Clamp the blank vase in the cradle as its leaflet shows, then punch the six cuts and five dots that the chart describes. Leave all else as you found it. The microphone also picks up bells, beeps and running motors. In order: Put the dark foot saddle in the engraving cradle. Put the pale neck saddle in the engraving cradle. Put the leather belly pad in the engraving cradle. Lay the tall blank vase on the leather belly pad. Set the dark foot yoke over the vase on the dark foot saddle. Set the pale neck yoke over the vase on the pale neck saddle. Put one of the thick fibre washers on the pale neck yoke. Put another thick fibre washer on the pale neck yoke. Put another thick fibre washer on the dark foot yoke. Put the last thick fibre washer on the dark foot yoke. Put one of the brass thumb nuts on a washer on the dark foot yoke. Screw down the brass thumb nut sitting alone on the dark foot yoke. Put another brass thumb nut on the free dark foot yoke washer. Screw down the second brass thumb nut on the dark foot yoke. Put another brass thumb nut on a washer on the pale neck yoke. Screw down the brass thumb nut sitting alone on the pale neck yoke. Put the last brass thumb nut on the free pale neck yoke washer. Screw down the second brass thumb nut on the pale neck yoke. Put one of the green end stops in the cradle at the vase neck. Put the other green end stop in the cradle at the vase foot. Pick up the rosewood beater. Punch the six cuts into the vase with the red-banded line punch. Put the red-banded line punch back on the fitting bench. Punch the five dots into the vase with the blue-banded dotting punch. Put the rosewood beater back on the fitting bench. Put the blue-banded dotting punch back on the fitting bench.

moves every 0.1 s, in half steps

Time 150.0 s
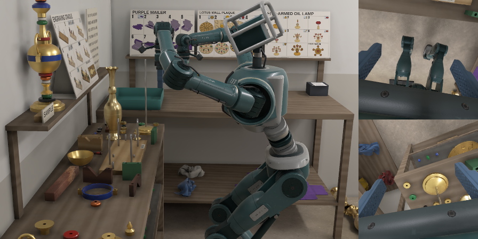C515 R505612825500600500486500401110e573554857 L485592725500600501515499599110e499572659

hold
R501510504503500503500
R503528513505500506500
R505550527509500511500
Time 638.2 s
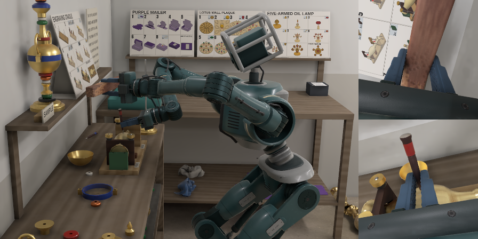C515 R442630713404527503503500600010e483585778 L429588691407504536505600500036e530574616

hold
L504498499
R500506500 L506498498501502502500
hold
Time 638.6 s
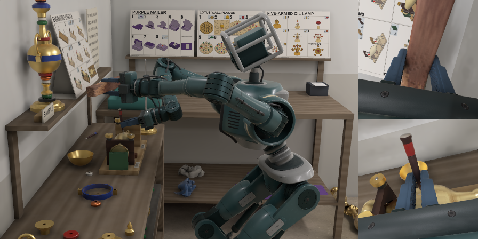C515 R442631713404526503503500600010e483585778 L430587690407504537504600500036e531575615

L502516499
L503602500
L506698500500500500500e452640472
L503622500
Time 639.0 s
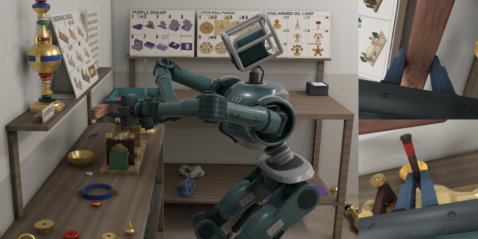C515 R442631713404527503503500600010e483585778 L430613690407504536504600501037e526590612

L498420501
L495312504e546362529
L500366503
L499460498
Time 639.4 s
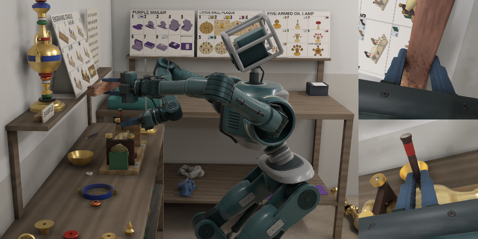C515 R442631713404526503503500600010e483585778 L430587691407504537504600500036e531575615

L497502497
hold
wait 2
L499502498
hold
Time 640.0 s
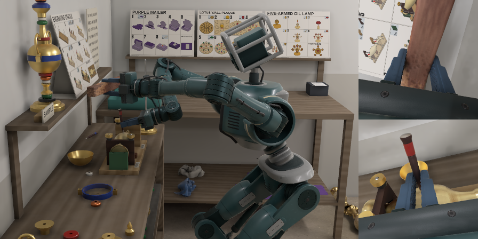C515 R442631713404527503503500600010e483585778 L430588690407504537504600500036e531575615

hold
hold
R501488502 L508500488
R507470502e511476506 L515500471
R527460503 L528498452
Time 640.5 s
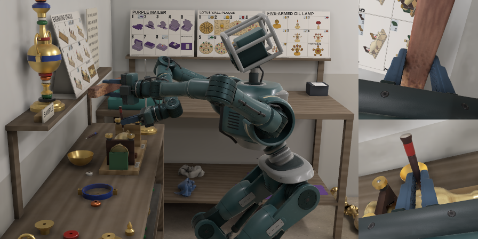C515 R443627713404527503503500600010e484583779 L432588686407504537504600500036e533576612

R549470508500498497500 L536496440
R544494515501498486500 L541498431
R530514519501500473500 L540500426
R517526520500502466500 L536502435
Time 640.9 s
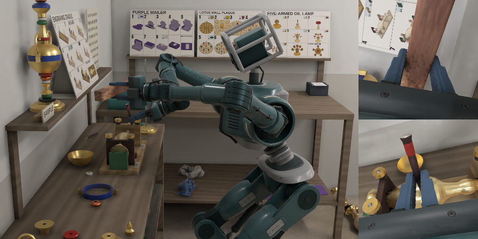C515 R451627716408540502502499600010e486580783 L440588672407504537504600500036e544578601

R517528520498502464500 L529500448
R517524520498500467500e507502533 L521500466
R518524518499500469500 L512498477
R517520517499500472500 L505498488
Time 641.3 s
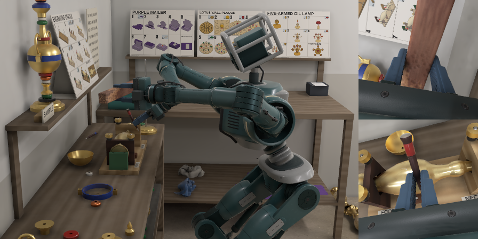C515 R455632720420560502502499600010e487581790 L444588665407504537504600500036e551580596

R513518512499500477500
R508512509500500484500
R505508506501500492500
R503502503
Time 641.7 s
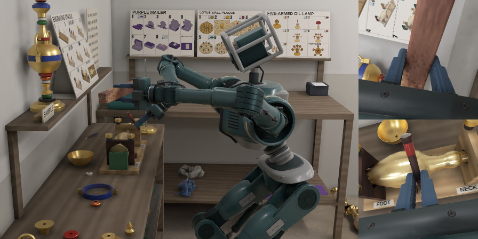C515 R457634722426567502502499600010e488583793 L444588665407504537504600500036e552580596

hold
hold
R497494497500500506500 L493500514e488492510
R493490492500500513500 L485498531
R487484488500500521500 L475498551
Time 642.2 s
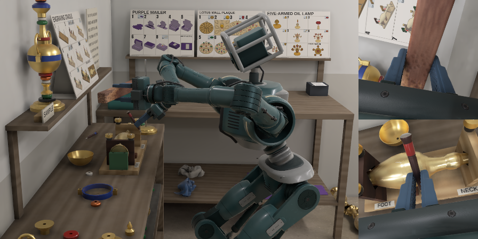C515 R456633721424564502502499600010e487582792 L442588668407504537504600500036e549578598

R484480485499500527500 L469498559
R483474480501500531500 L462498570501500502500
R483472480502500536500 L460498574
R482470479500500537500 L467498568e449488554
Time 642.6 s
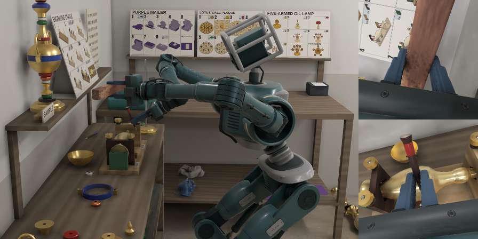C515 R452628717412547502502499600010e486581786 L435588682407503537504600500036e537577607

R480472480500500537500e497490460 L473498555
R470482481501500528500e497494466 L483496536
R463496484501500520500 L489498520
R461512491 L494498511
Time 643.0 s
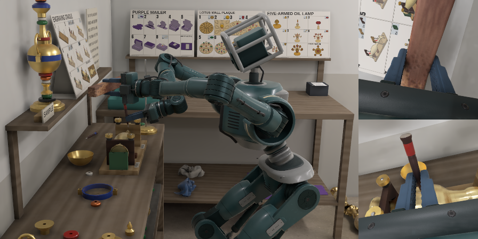C515 R446625713404527503503500600010e485580779 L430587690407503537504600500036e531575614

R470522496498500501500
R484526500
R497522500
R502518499
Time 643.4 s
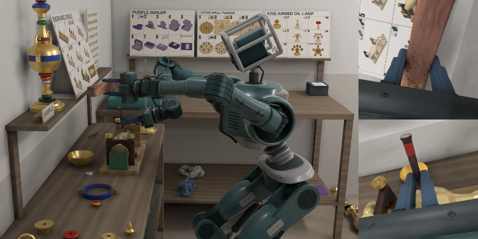C515 R442629713404527503503501600010e484584779 L430587691407503537504600500036e531575615

R500512500
hold
R501504502502500499500
hold
hold
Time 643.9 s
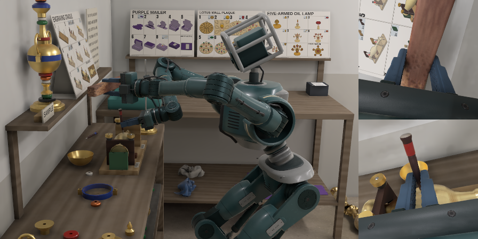C515 R442631713404526502503500600010e483584778 L430587691407503537504600500036e531575615

R501494502
R500488503
R498486501
hold
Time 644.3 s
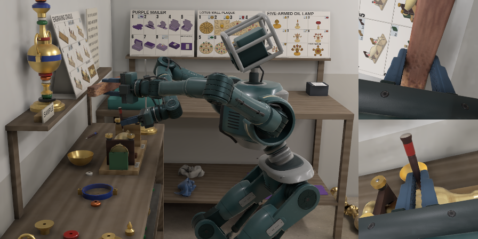C515 R442629713404527503503500600010e484584779 L430587691407503537504600500036e531575615

R500500500
R502504499
R502508499
R500508500
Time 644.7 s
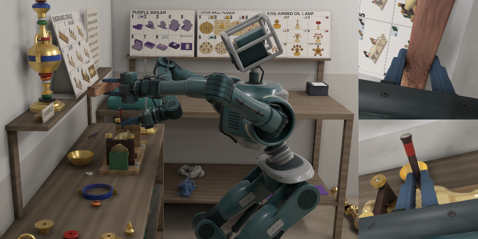C515 R442630713404527503503500600010e484584779 L430587691407503537504600500036e531575615

R501508502
R501508502
hold
hold
hold
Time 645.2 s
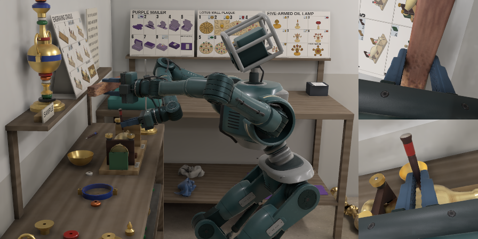C515 R442631713404526503503500600010e483585778 L430587691407503537504600500036e531575615

L503608500500498500500
L506710500498498501500e448650471
L502624499e471584485
L497402500e523432512
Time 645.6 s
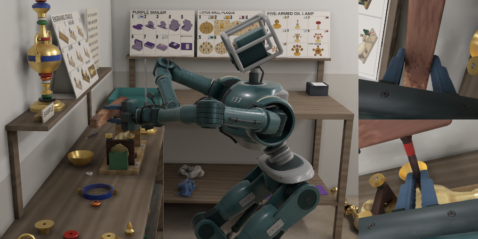C515 R442631713404526503503500600010e483585779 L430612690407502536503600502037e524594611

Re500496497 L498310504e546362529
L500374503
hold
hold
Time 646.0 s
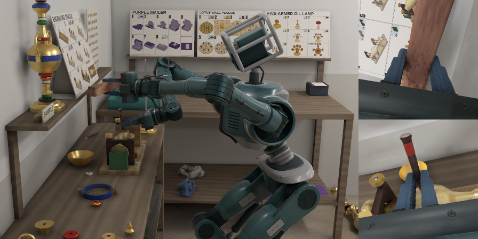C515 R443631713404526503503500600010e484584778 L430587691407503536503600499036e531575615

L500500500
R502494499 L505498493501498502500
R506474500 L513500478503494500500
R518462503499500498500 L524500458502490499500
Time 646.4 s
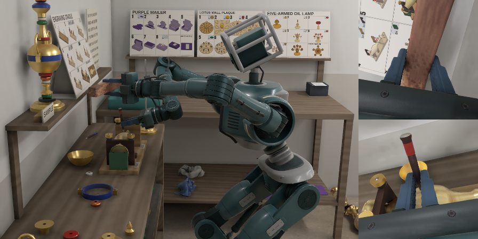C515 R443629713404527503503500600010e484583779 L431588689406503534503600500036e532576614

R539470509499500493500 L538498440500486500500
R549490514500500484500 L548498424500480500500e553488457
R540512519499500472500 L555500413500478500500e561490455
R525526523500500463500 L556498409500476500500e566496454
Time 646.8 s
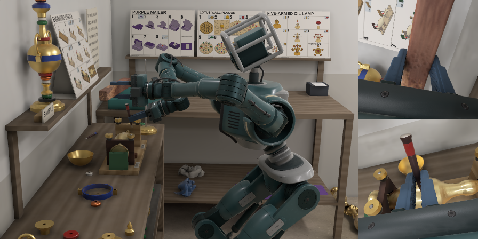C515 R451626716407538502503500600010e486580783 L441588674403503522503600500036e542574605

R520532523499500459500 L557498406500476500500e567504455
R521528521499500462500 L558498405500476500500e570508456
R518524518498500467500 L556498409500476500500e568512460
R515520514499500474500 L553500415501478502500e564516464
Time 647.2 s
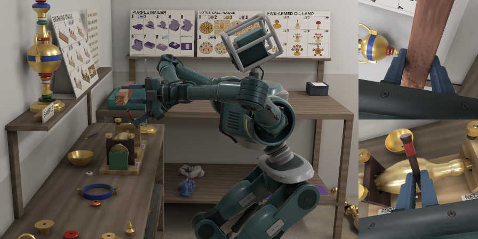C515 R455632720421561502502500600010e487582792 L452588655400503505503600500036e556575596

R509514511498500483500 L546500428501480502500
R505506506499500490500 L534500444500486500500
R503504503 L522500465502490499500
L513498478500494500500
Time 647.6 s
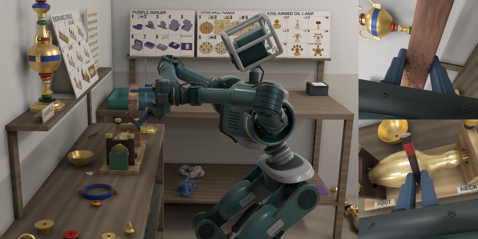C515 R456634722427568501502500600010e488583794 L460588643400503495503600501036e566579591

hold
hold
L500500500
hold
R499496498501500504500 L497498505
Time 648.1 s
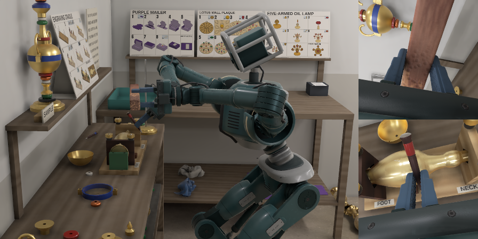C515 R457634722427568501502500600010e488583794 L461588642400503493503600501036e567579590

R496492495501500510500 L486498520500506500500
R492488491500500516500 L472498538500510500500
R488482486500500524500 L458500555502516499500
R483476483501500531500e497484466 L447498570502520499500e444480533
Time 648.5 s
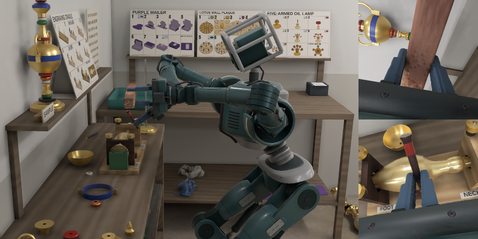C515 R455632720420560502502500600010e487582791 L455588649400504500504600501036e560577593

R480474480502500536500 L442498579500522500500e438480538
R480470480503500537500 L437498586500524500500e433486542
R482470479503500537500 L435500587500524500500e432494543
R475476480502500533500 L437498586501526502500e434500543
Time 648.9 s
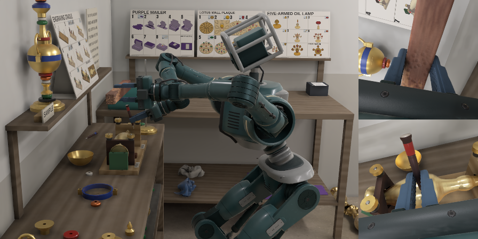C515 R451626716407537502502499600010e486580783 L442588666401505516505600500036e547574602

R463490484500500524500 L440498586501524502500
R457506490 L443498578502522499500
R465518496 L454498566502518499500
R477524498500500497500 L467496547500514500500
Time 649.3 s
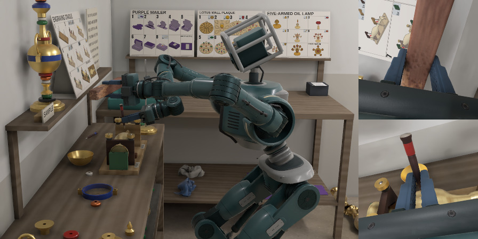C515 R443626713404527503503500600010e485582780 L431588682405505532505600501036e535575611

R490524501 L478498532500510500500
R500520500 L487498519500506500500
R503514500 L495498507
R503508500
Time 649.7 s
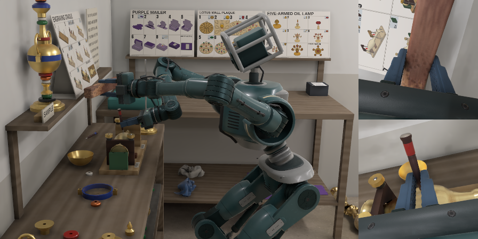C515 R442631713404528503503500600010e484584779 L427588687407505536506600500036e531576614

R500504500 L500498500
hold
hold
R500496500
R500488500
